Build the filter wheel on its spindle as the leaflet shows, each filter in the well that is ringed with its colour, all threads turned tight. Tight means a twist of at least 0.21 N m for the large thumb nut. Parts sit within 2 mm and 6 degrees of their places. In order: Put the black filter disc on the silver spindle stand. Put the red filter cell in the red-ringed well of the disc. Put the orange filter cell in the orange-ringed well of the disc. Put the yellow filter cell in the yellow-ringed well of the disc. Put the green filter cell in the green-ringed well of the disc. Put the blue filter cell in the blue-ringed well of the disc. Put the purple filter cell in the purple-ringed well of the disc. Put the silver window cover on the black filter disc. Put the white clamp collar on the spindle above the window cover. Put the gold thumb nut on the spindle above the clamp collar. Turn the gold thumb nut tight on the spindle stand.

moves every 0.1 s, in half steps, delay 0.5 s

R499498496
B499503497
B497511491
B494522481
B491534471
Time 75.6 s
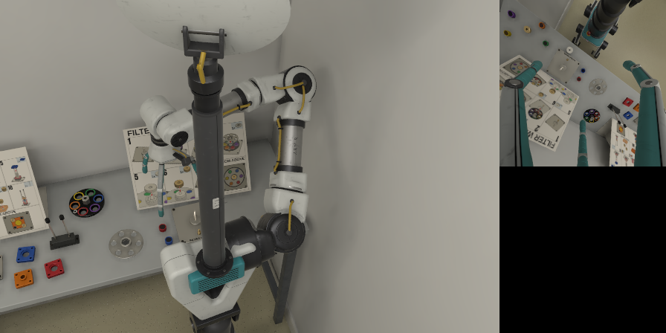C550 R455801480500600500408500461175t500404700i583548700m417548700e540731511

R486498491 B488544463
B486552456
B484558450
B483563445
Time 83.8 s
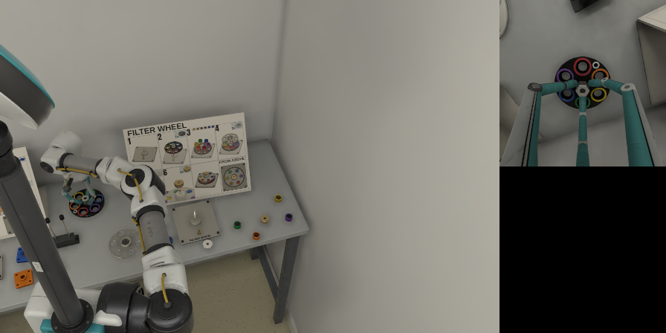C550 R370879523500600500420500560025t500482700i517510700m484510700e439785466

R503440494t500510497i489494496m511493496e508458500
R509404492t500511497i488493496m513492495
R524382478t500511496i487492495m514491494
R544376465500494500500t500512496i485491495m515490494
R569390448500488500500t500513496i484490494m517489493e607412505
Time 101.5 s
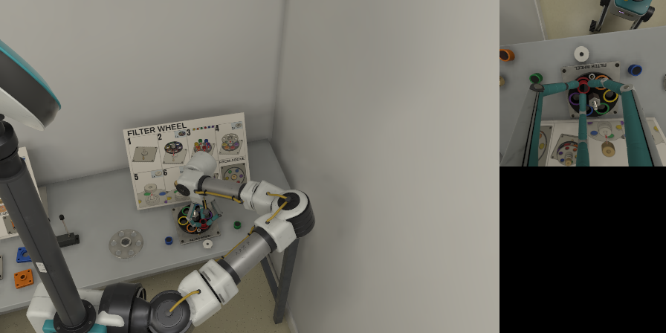C550 R477872497500600500405500532021t500485699i516509699m485509700e538770435

hold
hold
Rt500504499i495497498m506497498
Rt500499500i500500501m500500501
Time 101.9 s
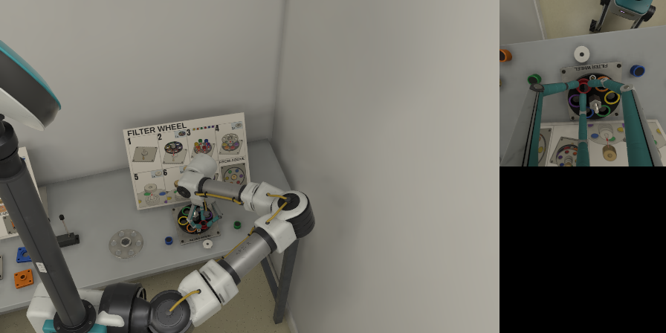C550 R477874497500600500405500532021t500485699i516509699m485509700e538771435

Ri501500500m499500500
Rt500498500i501501500m498501500
Rt500498500i502501500m498501500
Rt500497500i502502500m497502500
Rt500493500i506504500m494503500
Ri507504500m493504500
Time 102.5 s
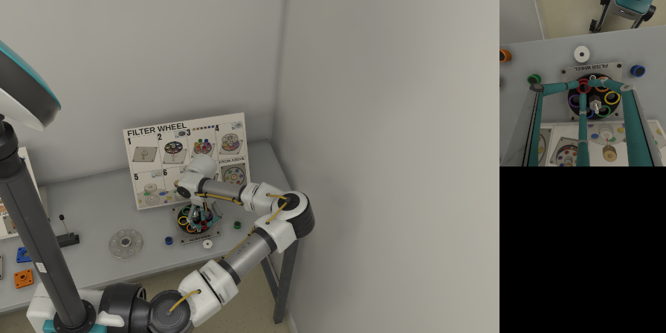C550 R477874497500600501405500532023t500483700i517509700m485509700e538771435

Ri507504500m494503500
Ri506503500
R500488497i504501501
R503472497i503500501
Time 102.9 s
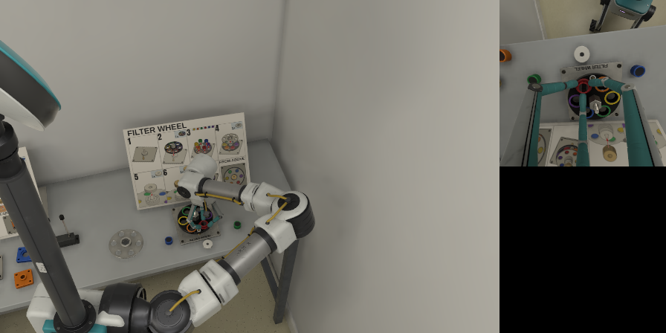C550 R477874497500600500405500532028t500480700i518510699m483510699e538771435

R524462494i500499500m501499500
R558462490i496498500m502499500e533490456
R596472483i495497500e550494433
R623482480
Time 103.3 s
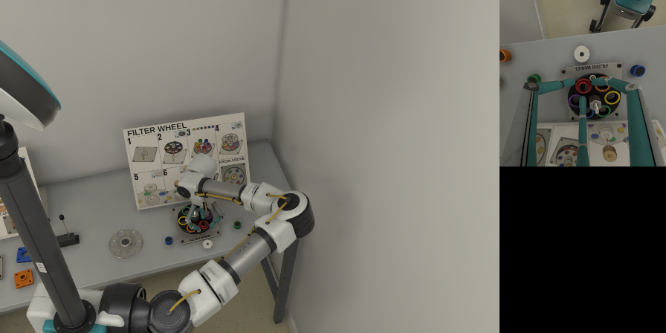C550 R477874497500600500405500532041t500475699i525515699m477513699e538771435

R638492476
R644498477
R640504478499500499500
R631514478e537520431
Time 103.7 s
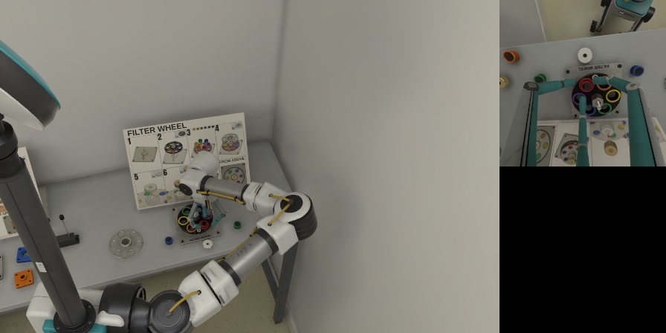C550 R482870497500600500405500532039t500475699i524514700m478513699e543769430

R606524482e526520449
R574534486e517516465
R543534491
hold
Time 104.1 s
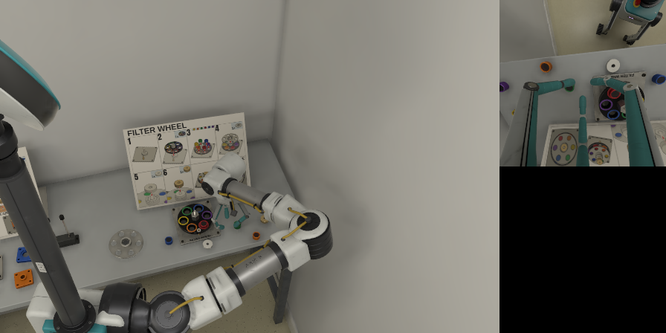C550 R504868493499600500405499532037t500475699i521512700m478513699e552772415

hold
hold
hold
R499506499
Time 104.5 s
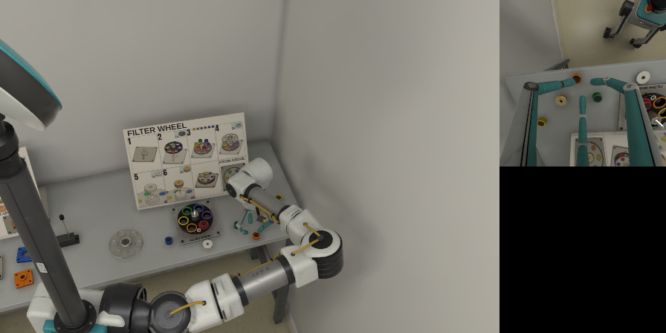C550 R521873491499600500405500532037t500475699i521512700m478513699e555775409

R499514499
R499520499
R497524500
R496520498
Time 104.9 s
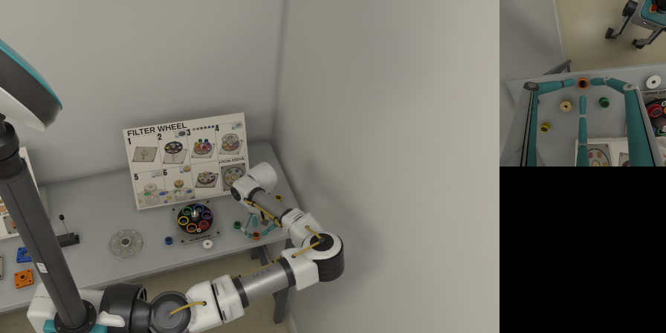C550 R522875490500600500405500532037t500475699i521512700m478513699e555775408

R497516497
hold
hold
hold
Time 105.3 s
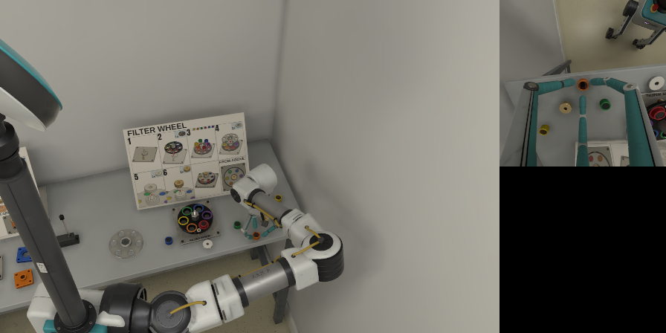C550 R523878490500600500405500532037t500475699i521512700m478513699e555776409

hold
Rt500505500i495497500m504498500
hold
Rt500505500i495497500m504498500
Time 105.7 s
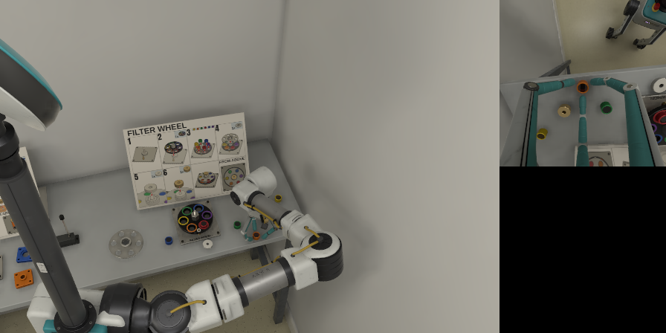C550 R523880490500600500405500532037t500475699i521512700m478513699e555777410

Rt500505500i495497500m504498500
Rt500505500i495497500m504498500
Rt500501500i495497500m504498500
Rt500503499i495497498m504498499
Rt500507497i490494495m509495496
R496488498t500509497i489494495m510494496
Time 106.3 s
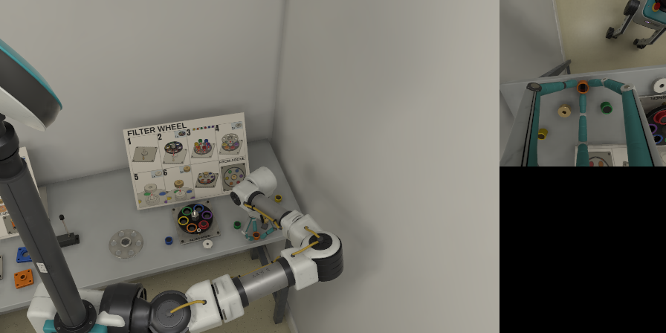C550 R523880490500600500405500532026t500481699i516509700m482510699e555777409

R496472498
R485448498500498500500
R468428494500496500500
R440424490500492500500
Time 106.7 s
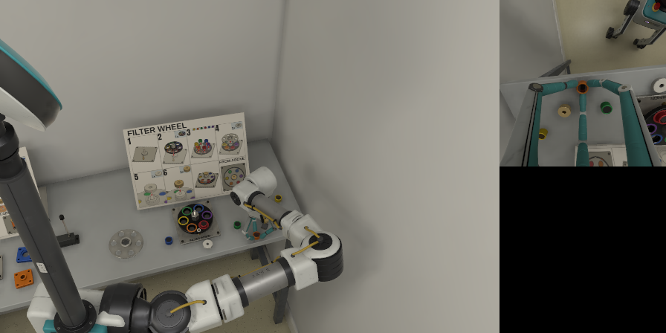C550 R523880490500600500405500532022t500483699i514508700m484509699e555777409

R407432487500490500500e488470519
R383450485500488500500e480468535
R368468486500486500500
R362484485500486500500
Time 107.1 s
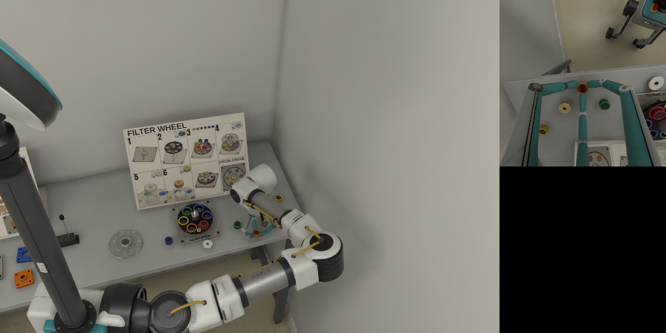C550 R521874490500600500405500531021t500483699i513508699m484509699e555776409

R360492487500486500500
R359496494500486500500e453484576
R360498504500486500500e441478584
R368502518500486500500
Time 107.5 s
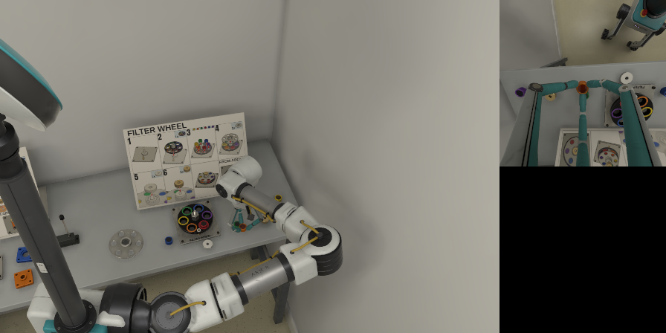C550 R505865489500600500403500525021t500483699i513508699m484509699e553771413

R384510536500488500500
R412522537
R445536529500494503500
R472536514i491494497m510494497
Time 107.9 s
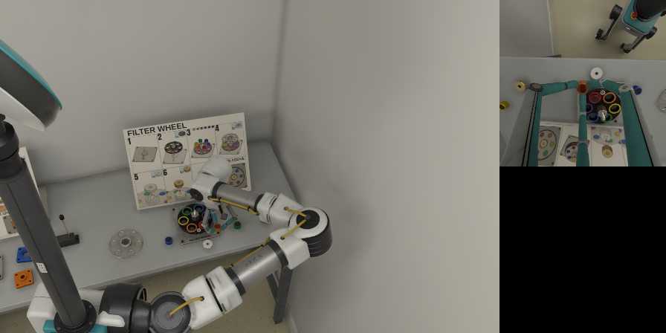C550 R483865488501600500402501518021t500483699i513508699m484509699e545768425

R488524505501498501500
hold
hold
hold
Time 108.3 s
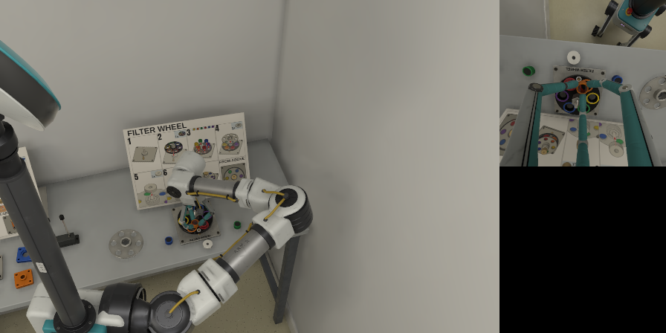C550 R468868493501600500401501513021t500483699i513508699m484509699e535767438

hold
R499502496
R499504493
R499508493
